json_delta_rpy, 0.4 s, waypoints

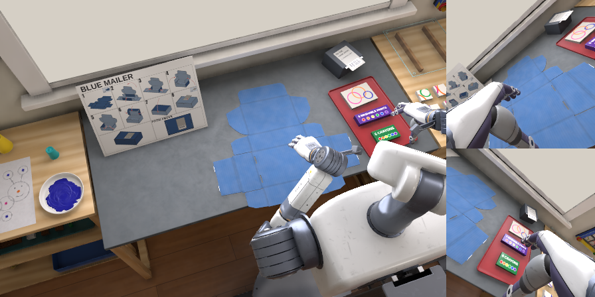R 379 -391 205, 0 0 -100, 100 0 0, 96, tips 15 -12 123, 21 106 124, 4 106 125, -13 107 122, -28 104 102. L 380 -43 175, 0 0 -100, -100 0 0, 96, tips 15 12 123, 21 -106 124, 4 -106 125, -13 -107 122, -28 -104 102. Base. Camera -71 394 1349, 43 -13 -89, -30 -95 0

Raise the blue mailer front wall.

{"right": {"position": {"x": -1.0, "y": -0.2, "z": 0.2}}, "left": {"position": {"x": -0.9, "y": -0.3, "z": 0.4}, "rotation": {"roll": 0.0, "pitch": -0.1, "yaw": 0.0}}, "base": {"forward": 0.3, "left": 17.5, "turn_left": -3.7}}
